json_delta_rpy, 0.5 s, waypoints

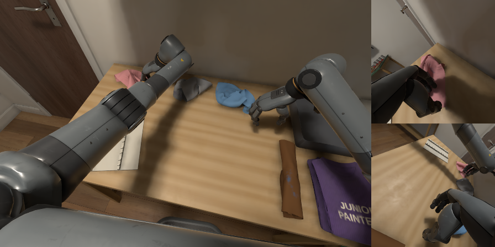R 502 -225 101, -3 -26 -97, 14 96 -26, 53, tips 17 12 124, 27 81 125, 6 81 125, -16 81 121. L 718 237 33, 0 -3 -100, -9 -100 3, 32, tips 17 -22 124, 26 -71 124, 6 -71 125, -15 -72 121. Base. Head 8 55. Camera 122 10 580, 57 8 -82, 14 -99 0

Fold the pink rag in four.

{"right": {"position": {"x": -0.1, "y": 0.1, "z": 0.1}, "thumb": {"thumb_x": 0.1, "thumb_y": 0.0, "thumb_z": -0.1}, "index": {"index_x": 0.3, "index_y": 0.2, "index_z": 0.0}, "middle": {"middle_x": 0.0, "middle_y": 0.2, "middle_z": -0.4}, "ring": {"ring_x": -0.5, "ring_y": 0.1, "ring_z": 0.0}}, "left": {"position": {"x": 3.5, "y": -0.8, "z": -11.8}, "rotation": {"roll": -0.6, "pitch": 0.4, "yaw": 0.0}, "grip": 0.33, "thumb": {"thumb_x": 0.1, "thumb_y": 0.2, "thumb_z": 0.0}, "index": {"index_x": 0.1, "index_y": 0.7, "index_z": 0.0}, "middle": {"middle_x": 0.0, "middle_y": 0.7, "middle_z": -0.1}, "ring": {"ring_x": -0.1, "ring_y": 0.7, "ring_z": 0.0}}}
